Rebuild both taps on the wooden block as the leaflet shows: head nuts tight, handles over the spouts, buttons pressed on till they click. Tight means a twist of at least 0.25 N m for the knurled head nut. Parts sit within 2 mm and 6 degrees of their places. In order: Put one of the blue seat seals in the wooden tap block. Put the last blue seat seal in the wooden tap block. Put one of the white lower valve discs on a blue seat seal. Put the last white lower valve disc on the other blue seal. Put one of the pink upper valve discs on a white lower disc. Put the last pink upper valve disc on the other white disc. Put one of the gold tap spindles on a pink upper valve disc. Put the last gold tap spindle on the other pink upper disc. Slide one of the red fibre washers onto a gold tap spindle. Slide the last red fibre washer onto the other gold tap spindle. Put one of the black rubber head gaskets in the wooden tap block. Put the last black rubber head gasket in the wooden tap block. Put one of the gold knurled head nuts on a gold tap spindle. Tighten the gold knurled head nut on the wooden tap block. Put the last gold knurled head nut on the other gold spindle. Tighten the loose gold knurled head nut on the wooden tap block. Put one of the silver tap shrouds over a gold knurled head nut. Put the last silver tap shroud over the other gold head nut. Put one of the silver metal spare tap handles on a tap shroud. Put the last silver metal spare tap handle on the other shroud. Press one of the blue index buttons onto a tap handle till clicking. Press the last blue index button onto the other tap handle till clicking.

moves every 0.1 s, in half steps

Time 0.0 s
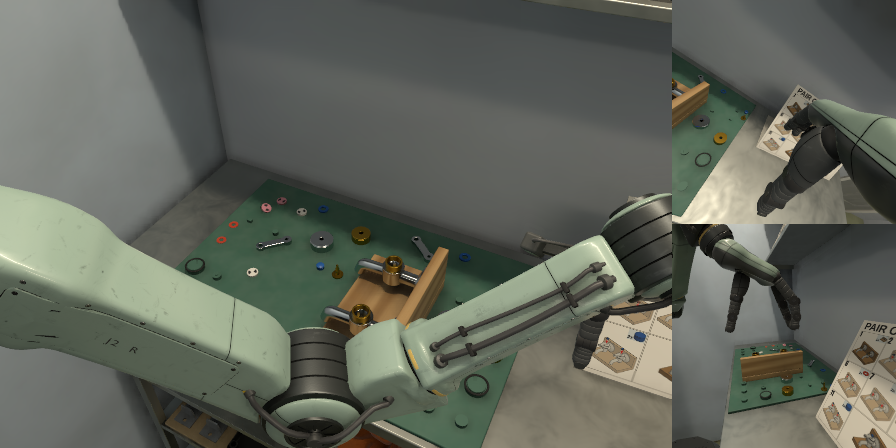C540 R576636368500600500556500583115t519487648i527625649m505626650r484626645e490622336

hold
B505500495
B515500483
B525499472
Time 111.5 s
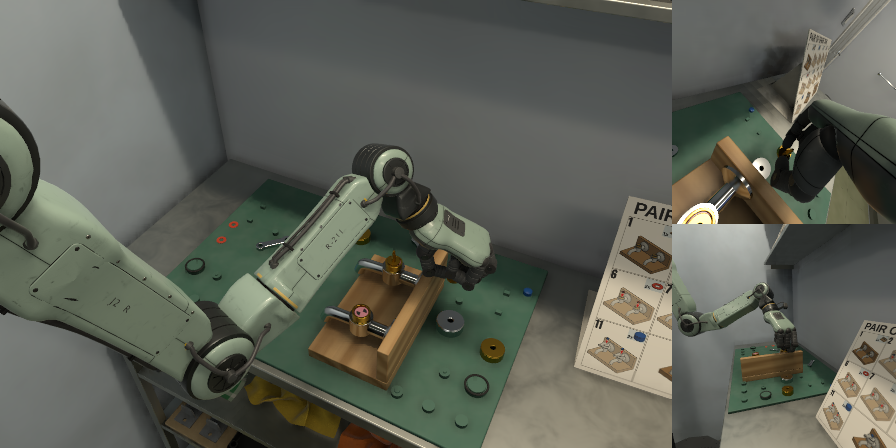C540 R541673418501600501598499479007t523537629i524572631m508553576r487551568e451646364

R400496476
R400500476497502503500
R407508477497502503500
R416516479500502503500
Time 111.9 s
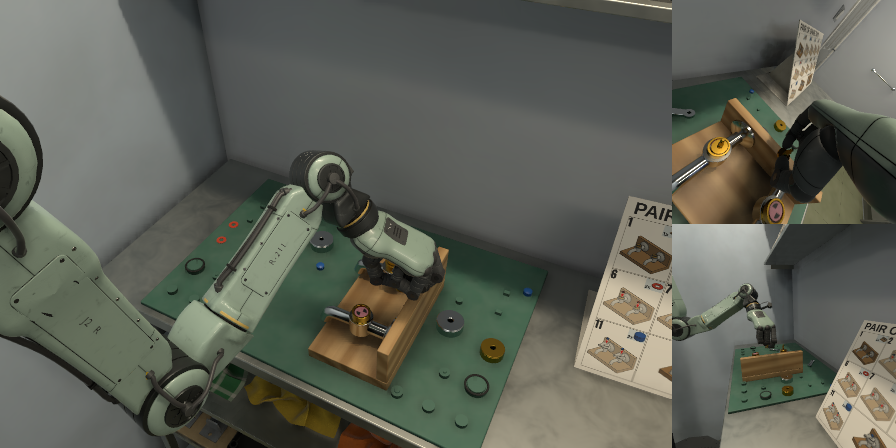C540 R522672413501600500597499478007t523537629i524572631m508553576r487551568e438651355

R429520482500502503500
R444522486
R458522491
R473518495
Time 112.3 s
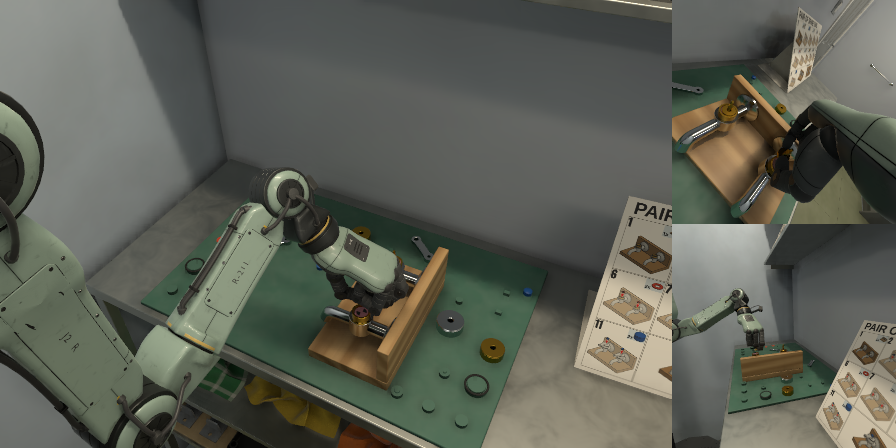C540 R506677409501600500597500476007t523537629i524572631m508553576r487551568e430652346

R487512497
R496508499
R500506500
hold
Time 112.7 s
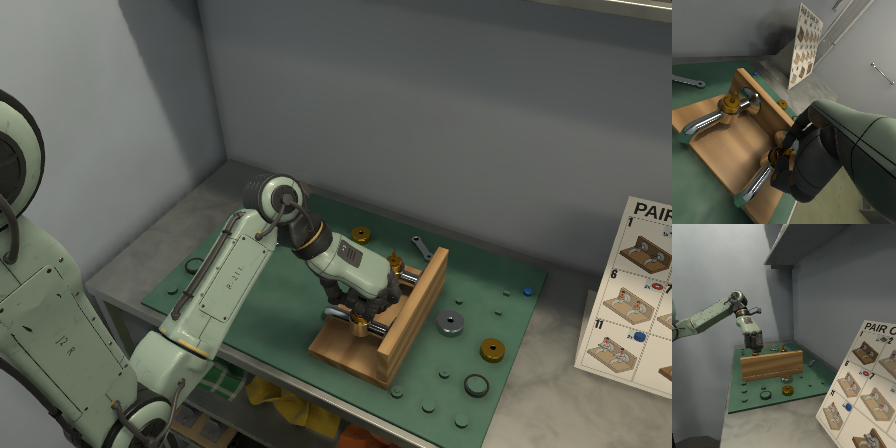C540 R504679409500600500597500476007t523537629i524572631m508553576r487551568e429653345

hold
R500500500
R501504498
R500506497
R500506497
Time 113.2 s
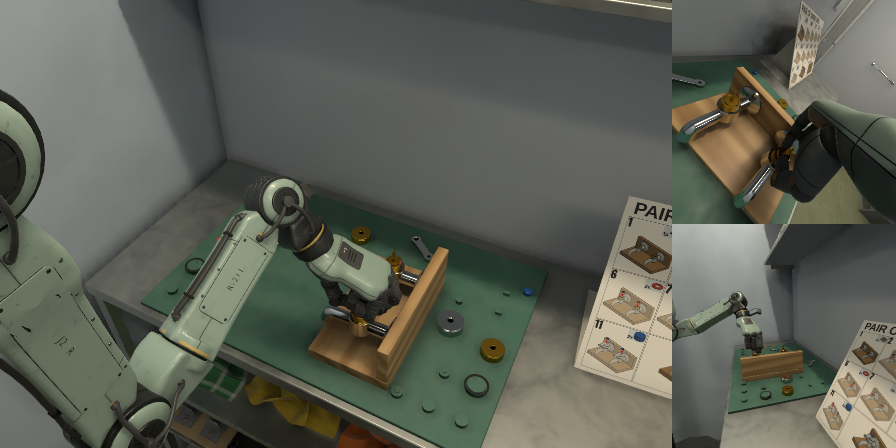C540 R504680408500600500597500476007t523537629i524572631m508553576r487551568e429653344

hold
hold
hold
R500502503t500504499i500497499
Rt500501500i500499500
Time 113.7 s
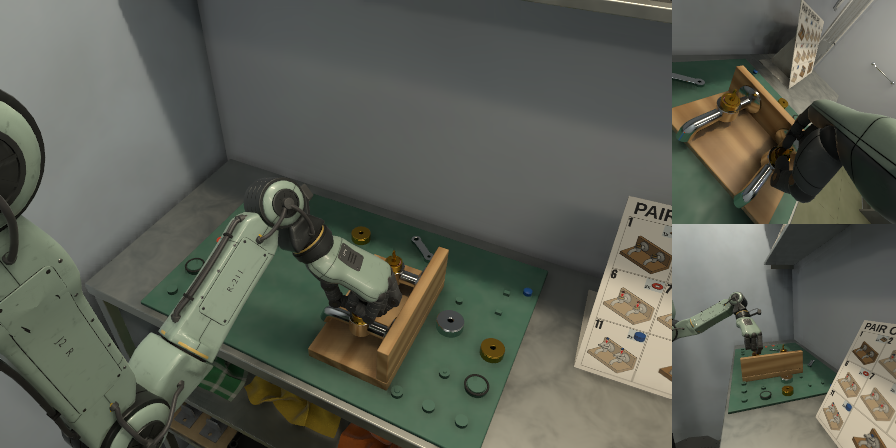C540 R505681408500600500597500477007t523537629i524572631m508553576r487551568e429653344

R500502500t500499500i500501500
hold
Rt500498500i500502500
R500498500t500498500i500502500
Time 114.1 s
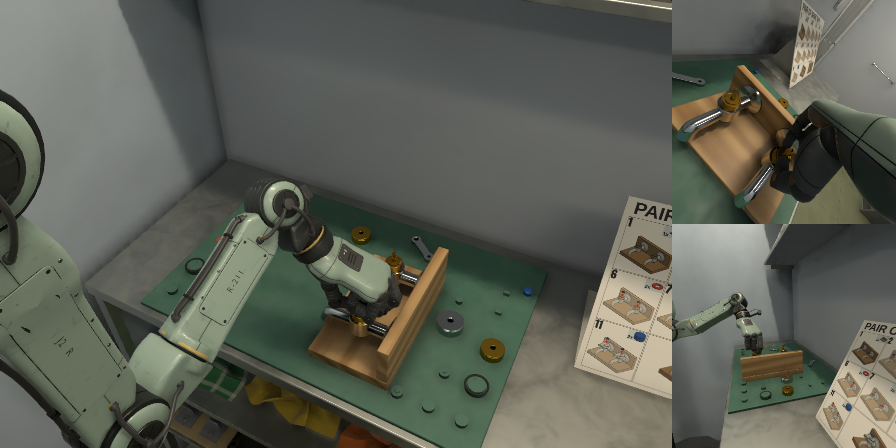C540 R505681408500600500597500477009t523536629i524573631m508553576r487551568e429653344

R500494500t500498500i500503500
R500490500t500499500i499503500m500499505r500499504
R500484500t500501500m500499508r500498507
R500484500m500499509r500497508
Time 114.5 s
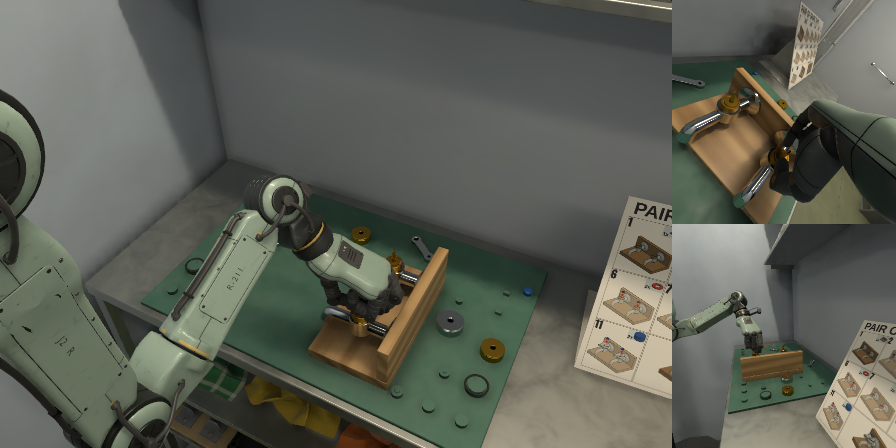C540 R505679408500600500597500477011t522534629i523577631m508552580r487550570e429653345

R500490500m500500507r500499507
Rm500501505
Rr500501503
hold
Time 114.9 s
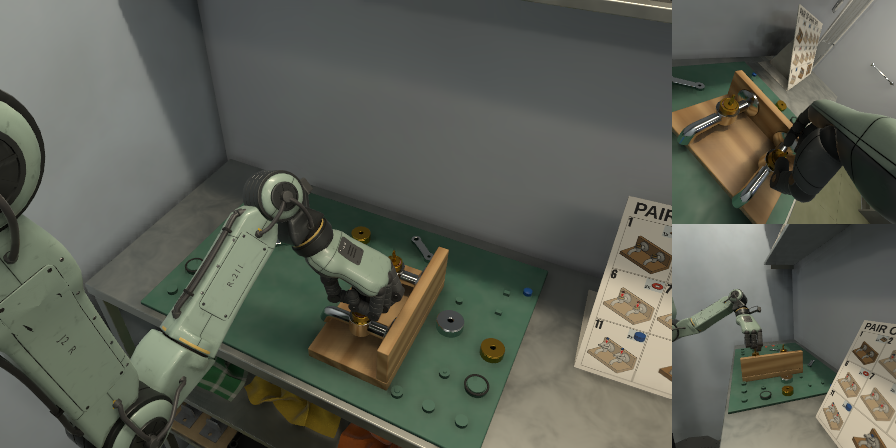C540 R505677408500600500597500477011t522535629i523577631m508553589r487549579e429653345

R500498500r500500501
R499490502
R496478505
R488468514500496500500
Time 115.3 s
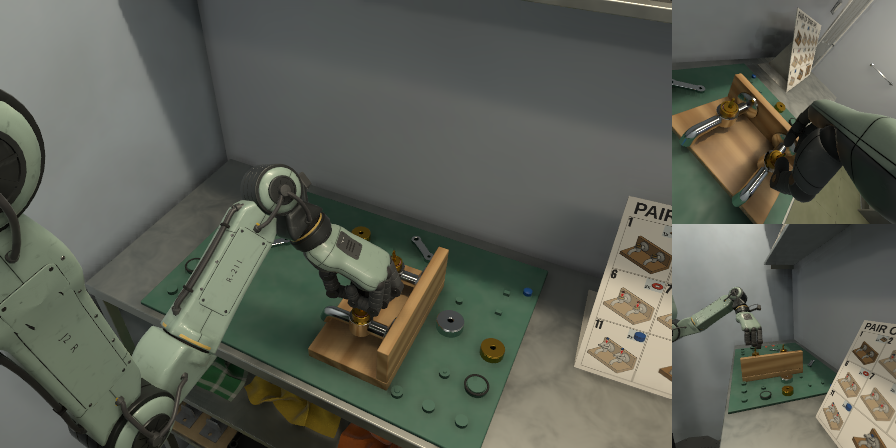C540 R504675409500600500597500476011t522535629i523577631m508553589r487549580e430653346

R480466527500490500500
R463474547500484500500
R447488563500480500500
R441502570499476502500
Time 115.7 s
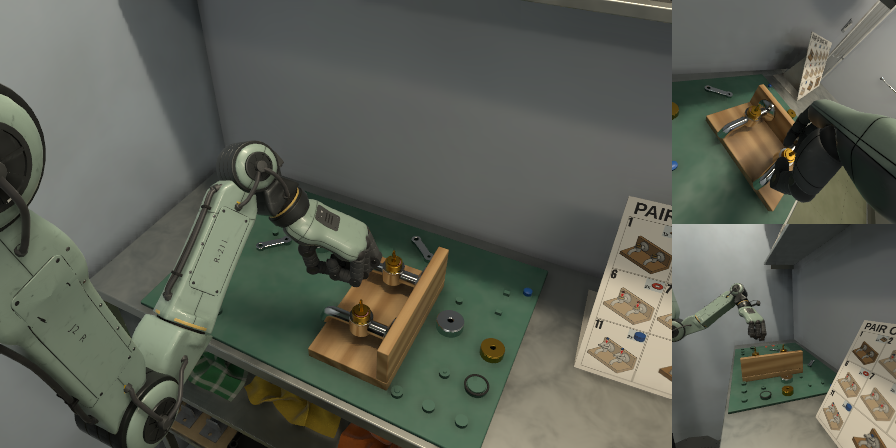C540 R494670420501600500599499490011t522535629i523577631m508553589r487549580e431652350

R440510575499472502500
R438516576502468501500
R440520575502466501500
R440522575502466501500
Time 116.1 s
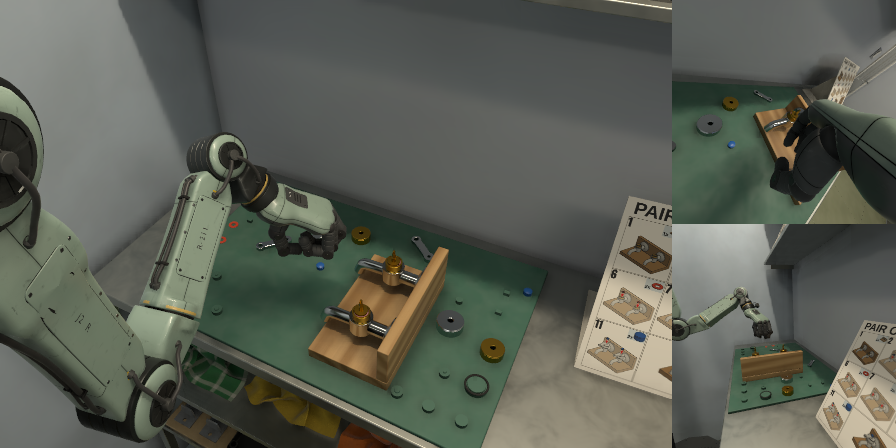C540 R481673437501600499599499514011t522535629i523577631m508553589r487549580e430652353

R441524573502466501500
R439526572502466501500
R441528570502466501500
R442528572502466501500
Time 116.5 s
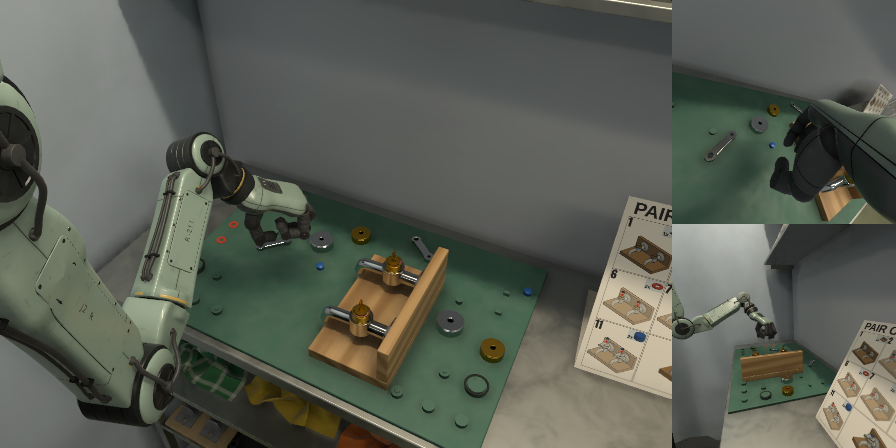C540 R467679453501600499592500539011t522535629i523577631m508553589r487549580e429651357

R441530573503468503500
R441532573503468503500
R441532573502468501500
R442532572502470501500
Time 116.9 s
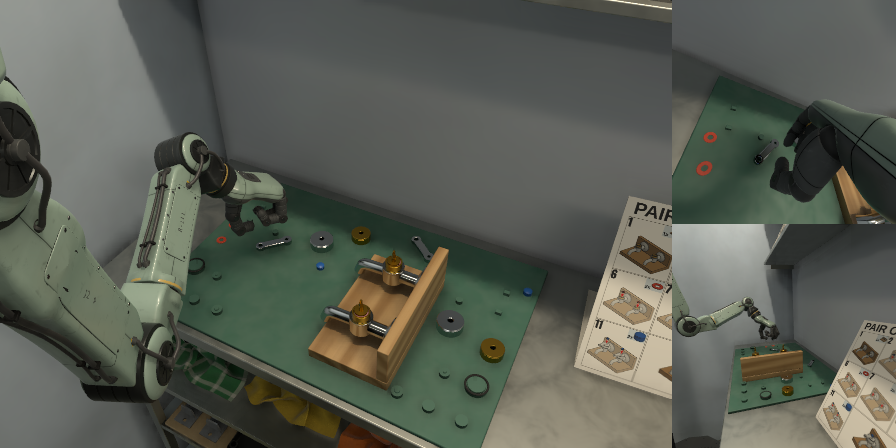C540 R454686469501600499580500560011t522535629i523577631m508553589r487549580e427650364

R442532572503474503500
R444532566503478503500
R451530558503484500500
R461526549503490500500
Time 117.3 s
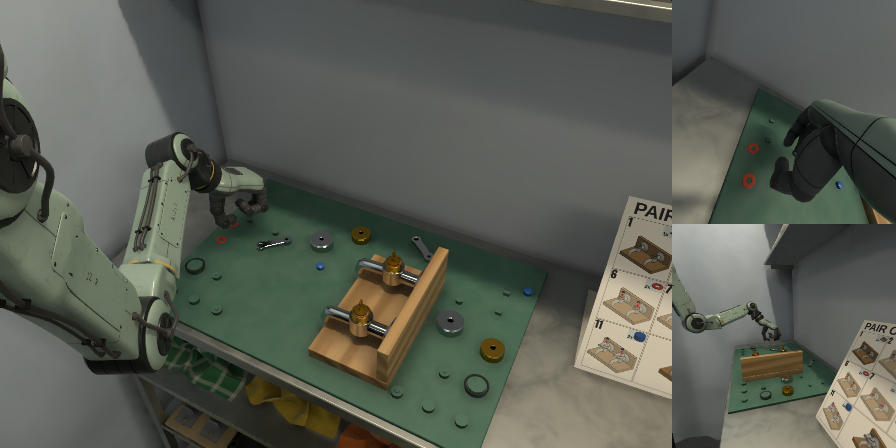C540 R444692482501600499571500571011t522535629i523577631m508553589r487549580e425647373

R469520539
R478514529
R485510518
R494506508
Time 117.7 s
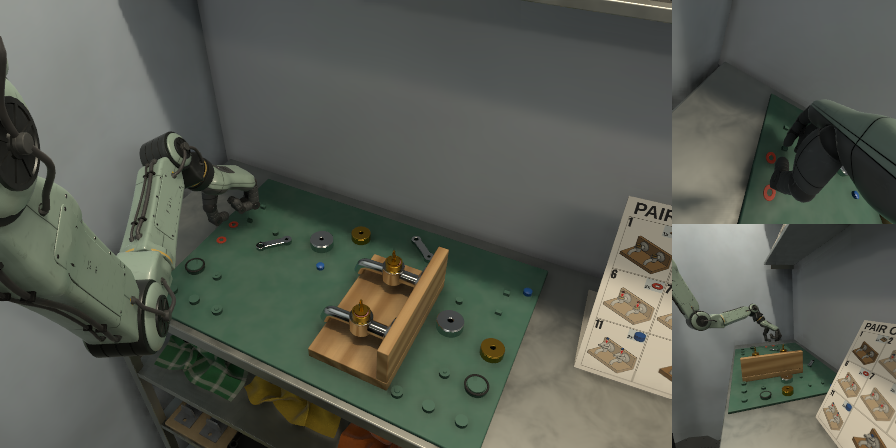C540 R438696489501600500570500572011t522535629i523577631m508553589r487549580e424645378

hold
hold
hold
R497510503
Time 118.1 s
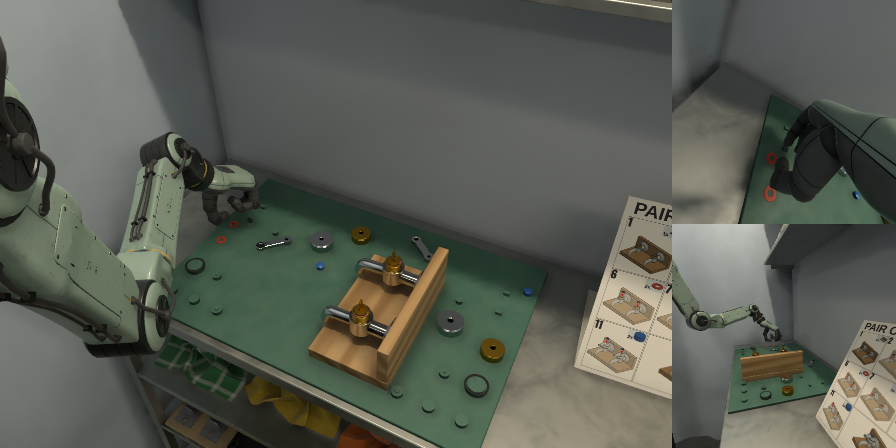C540 R438696489500600500570500572011t522535629i523577631m508553589r487549580e424645378

R495520506
R493526505
R496526505
R499522502
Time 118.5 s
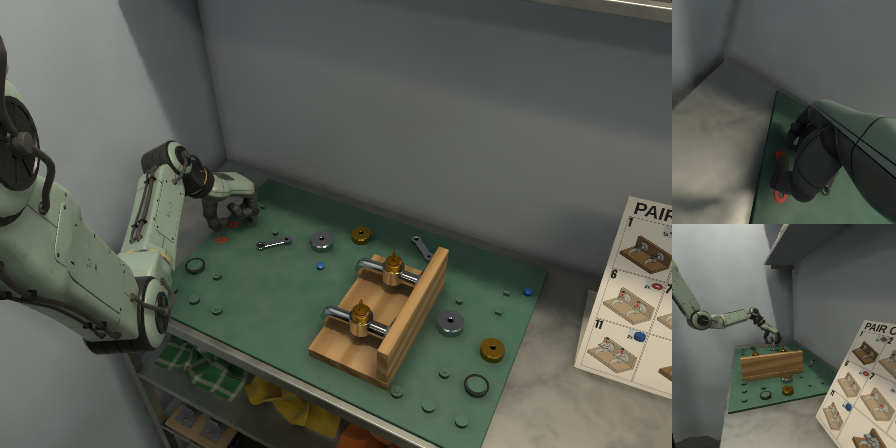C540 R437702490500600500570500572011t522535629i523577631m508553589r487549580e423645379

R500516500
R500512500
R500508500
hold
R498502499
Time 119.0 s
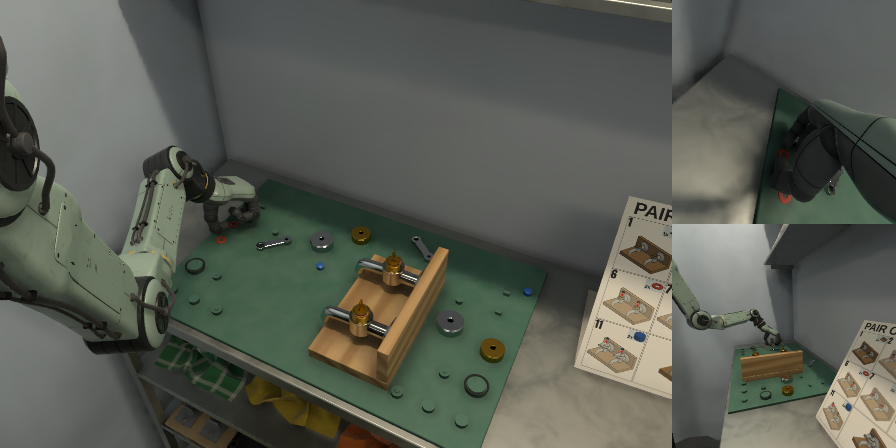C540 R437704490500600500570500572011t522535629i523577631m508553589r487549580e423645379

R498502499499500502500t500502500i500498500
Rt500505500i501495500
R500502500
Ri501495500
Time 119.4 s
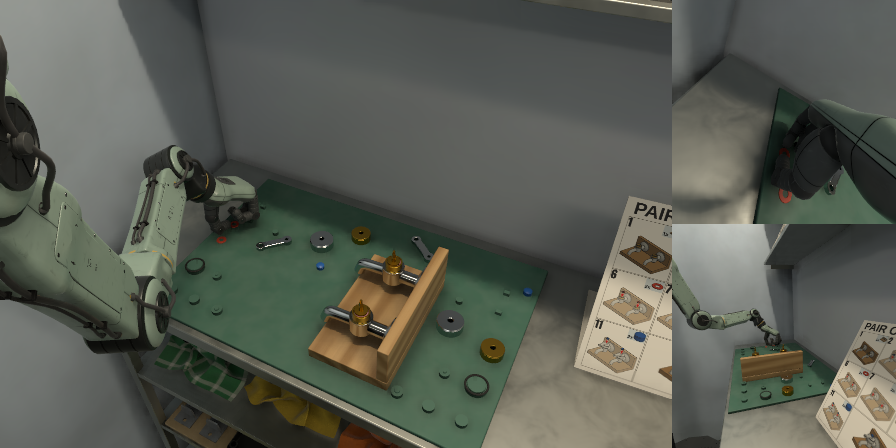C540 R437704490500600500570500572004t523539629i524573631m508553589r487549580e423645379

Ri501495500
Rt500497499i500499499
Rt500500498i500498498m500500499r500500499
Rt500503497i500497498m500500496r500500496
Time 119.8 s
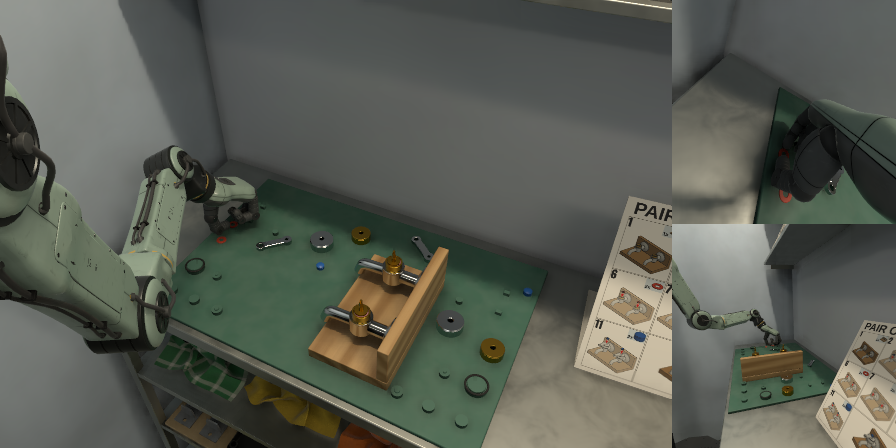C540 R437704490500600500570500572005t522538628i524571630m508553588r487549579e423645379

Rt500505498i500495498
Ri501495499m500500496r500500496
Rm500500496r500500497
R500496500m500500496r500500497
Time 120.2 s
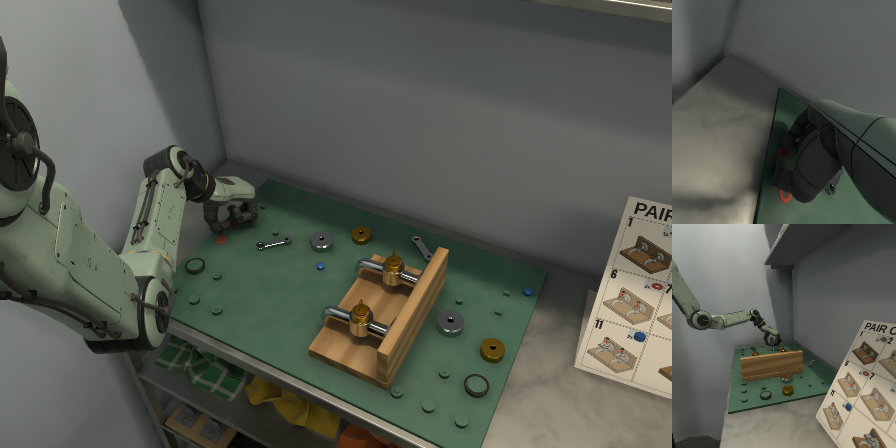C540 R437704490500600500570500572005t522538628i525571630m508553583r487549574e423645379

R500490500m500500496r500500497
R500486500t501506498i501495497m500500496r500501497
R500484500
Rm500500497r500501497
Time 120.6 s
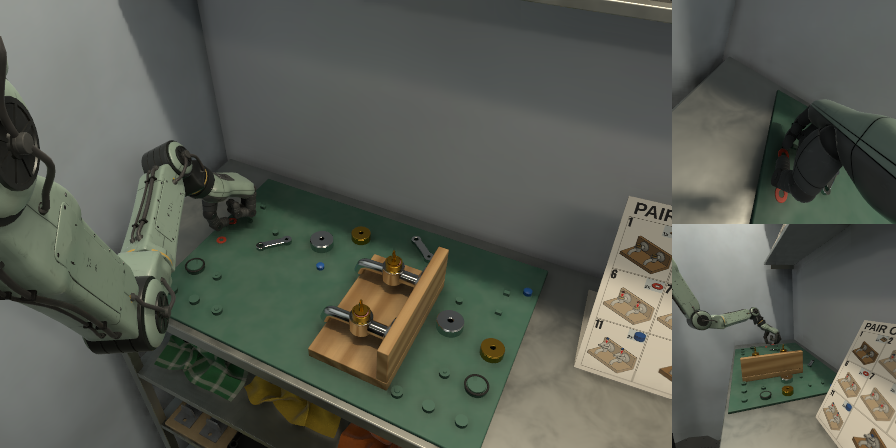C540 R437701490500600500570500572005t522538629i525571630m508553578r487550570e423645379

R500496500
Ri500495498m500501498r500501498
hold
R500498500r499502499
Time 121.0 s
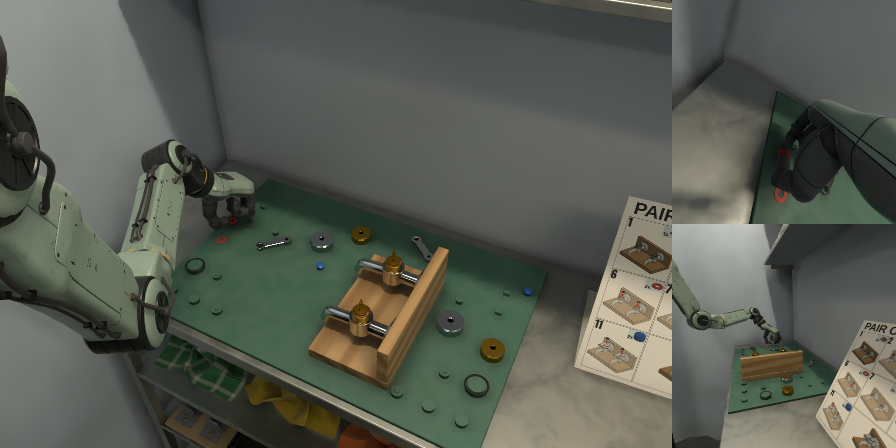C540 R437701490500600500570500572005t522538629i524571631m508554576r487551568e423645379

R500492500
R503482500
R507468495
R513456490
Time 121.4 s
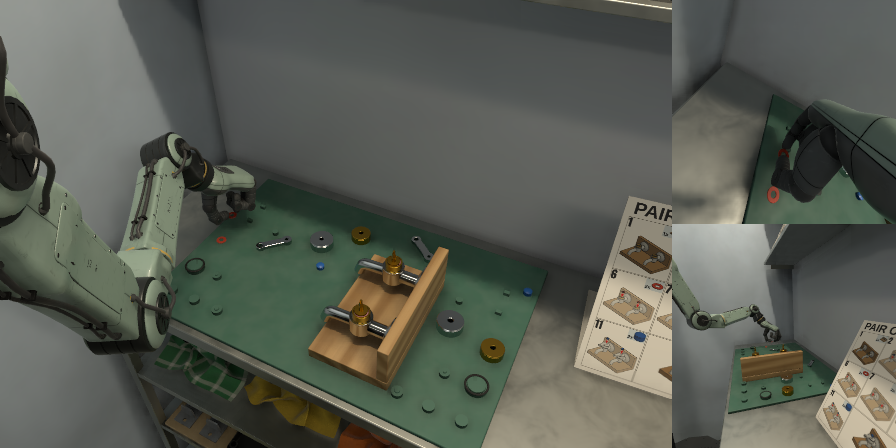C540 R437696490500600500570500572005t522538629i524571631m508554576r486552567e424645379

R530448480
R547446472500500500500
R561450462
R570456454
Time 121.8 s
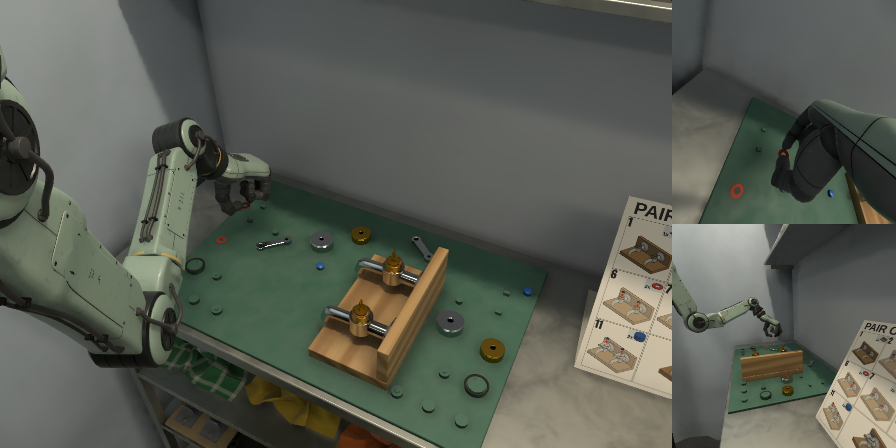C540 R449684482500600500570500572005t522538629i524571631m508554576r486552567e427647374

R577460452
R577466452
R577472452
R578476451
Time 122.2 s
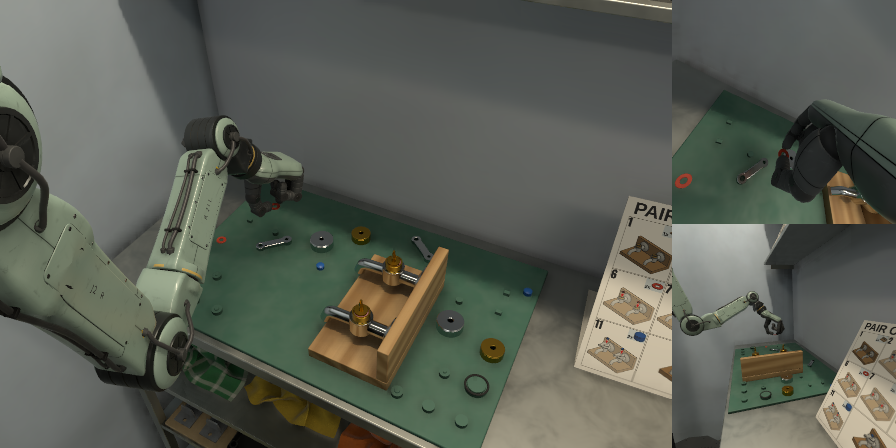C540 R464677473499600500569500572005t522538629i524571631m508554576r486552567e431649368

R579478449
R579480449
R581480451
R582484449
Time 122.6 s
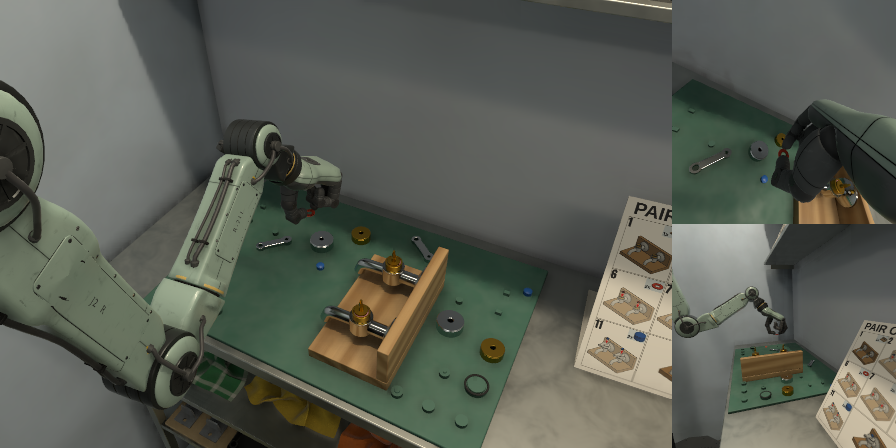C540 R484672460499600500569500572005t522538629i524571631m508554576r486552567e435650363

R581488448
R581490448
R581492448
R579494449
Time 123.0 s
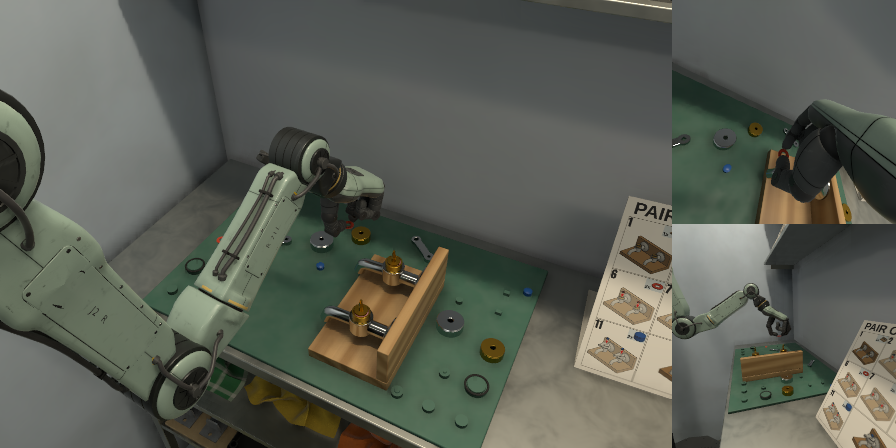C540 R502670448499600500569500572005t522538629i524571631m508554576r486552567e440650360

R576498454
R567502457
R557506464
R545508472
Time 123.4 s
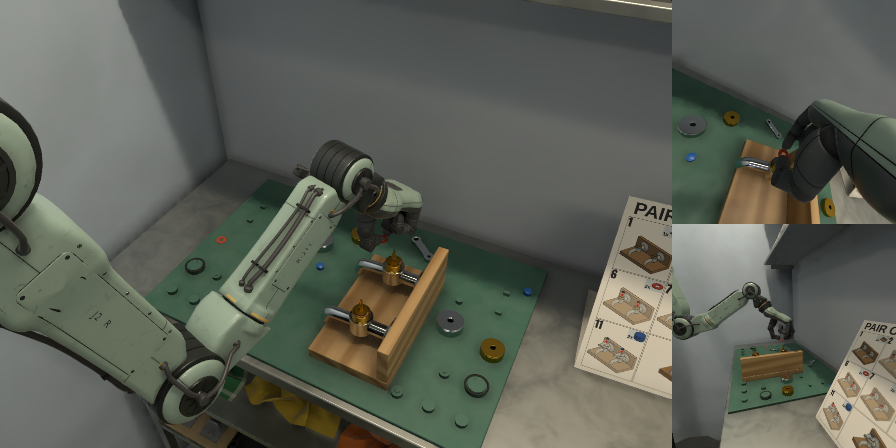C540 R516671440499600500569501572005t522538629i524571631m508554576r486552567e444649359

R532506480
R520504488
R508506494
R501506498
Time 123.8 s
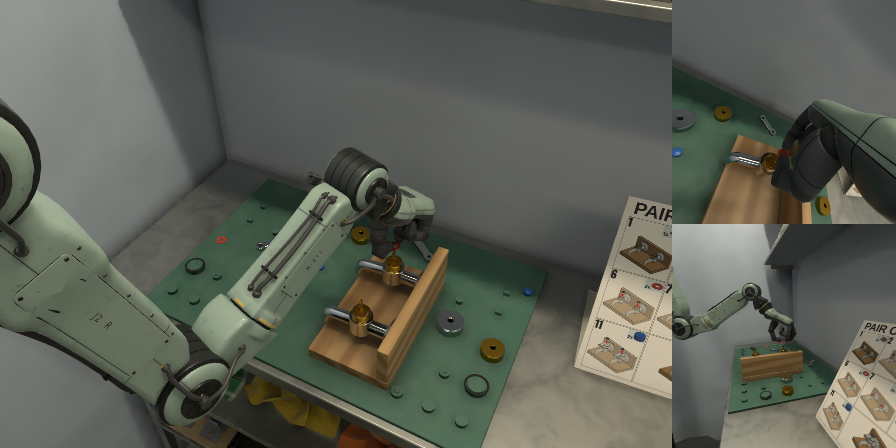C540 R520672437500600500570500572005t522538629i524571631m508554576r486552567e446649358

R500504500
R500500500501500498500t500505499i501494497
R500500500
hold
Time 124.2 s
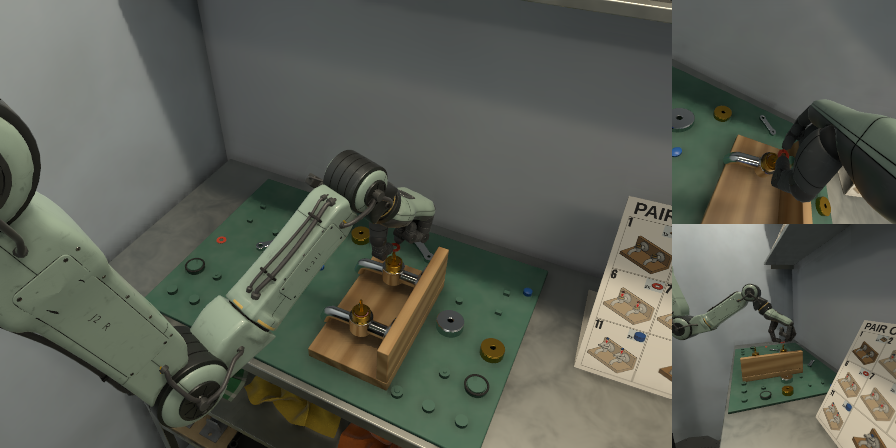C540 R520672437500600500570500572006t522537630i524570630m508554576r486552567e445649358

hold
R499504502t501506497
R499508502
R498512499499500502500
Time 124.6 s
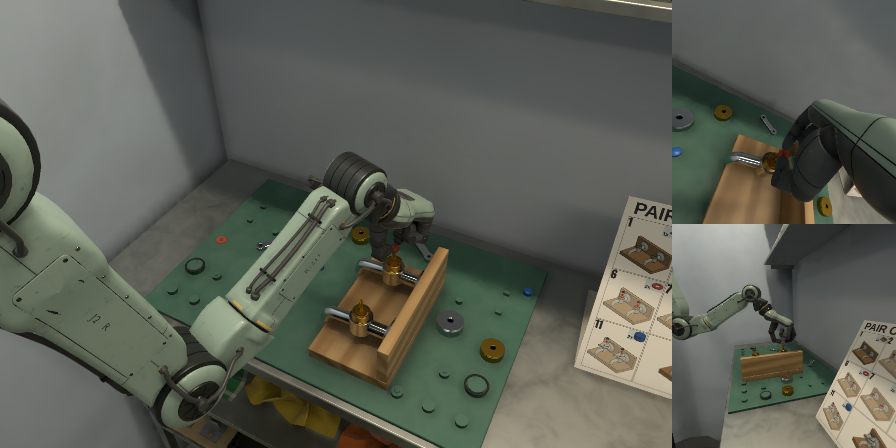C540 R520673437500600500570500572006t522537630i524570630m508554576r486552567e445649358

R498516499
R500522500
R500524500
R500518500
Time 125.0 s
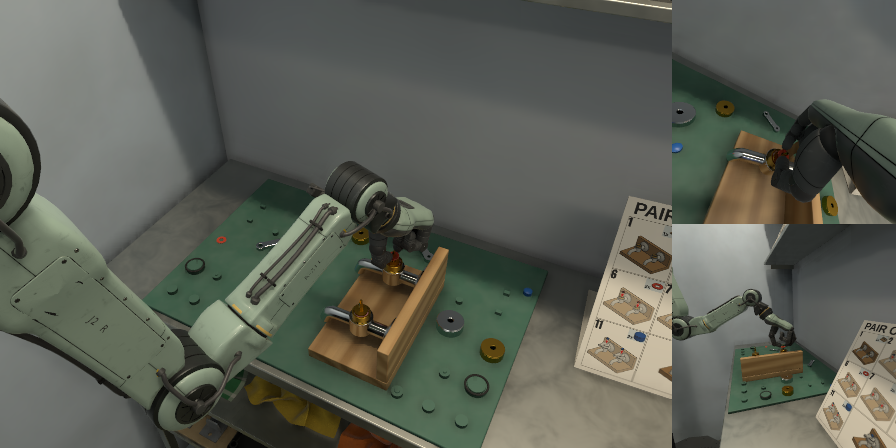C540 R520678437499600500570501572006t522537630i524570630m508554576r486552567e444650357

R500514500
R500510500
R500506500t501505498i501497499
R500504500t500502499i500499499
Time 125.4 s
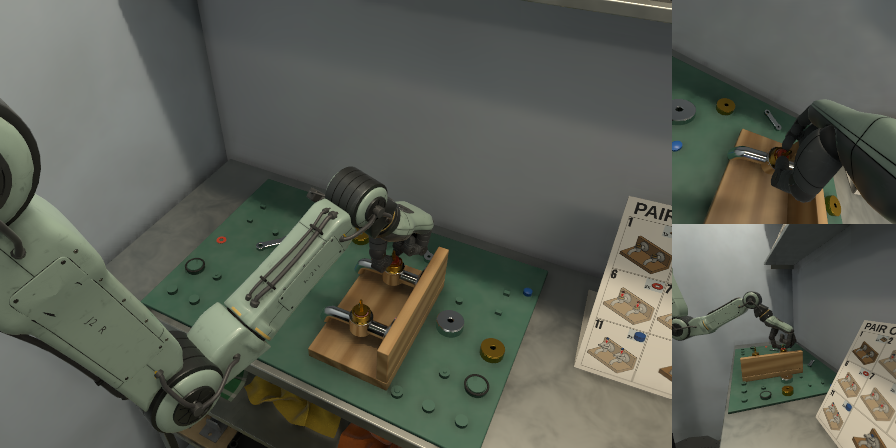C540 R520680437500600500570500572006t522537630i525570630m508554576r486552567e444650356

Rt500499500i500501500
hold
R500500500t500498500i500501500
Rt500497500i499505500m500499504r500498504
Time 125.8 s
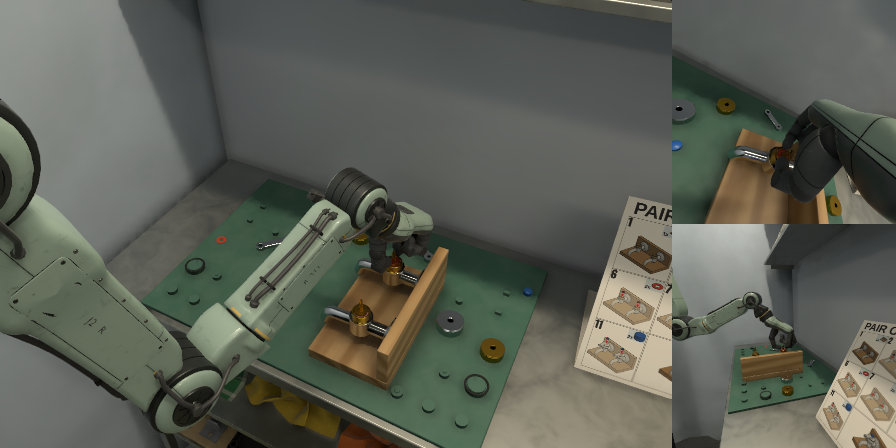C540 R520680437500600500570500572008t522536630i524571630m508554576r486552568e443650356

Rt500498499i499505500m500498508r500499506
R500494500t500500499i499504500m500498509r501499506
R500488500t500501499m500500507r501499506
R500484500m500501505r500498505
